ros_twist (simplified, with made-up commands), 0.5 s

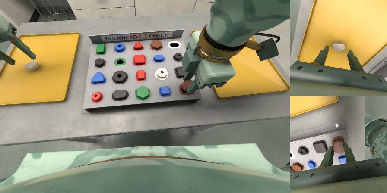R 350 -134 80, 1 1 -100, -100 -6 -1, 30. L 484 407 58, -1 0 -100, 34 -94 0, 56. Base. Head -2 66. Camera 190 -2 358, 41 -2 -91, -4 -100 0

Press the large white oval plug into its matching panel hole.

right_twist: {linear: {x: 0.001, y: 0.000, z: -0.020}, angular: {x: 0.00, y: 0.00, z: 0.00}}
right_gripper: {position: 0.019}
left_twist: {linear: {x: 0.002, y: 0.001, z: -0.040}, angular: {x: 0.00, y: 0.00, z: 0.00}}
left_gripper: {position: 0.056}
cmd_vel: {linear: {x: 0.000, y: 0.000}, angular: {z: 0.000}}
head: {pan: 0.00, tilt: 0.00}
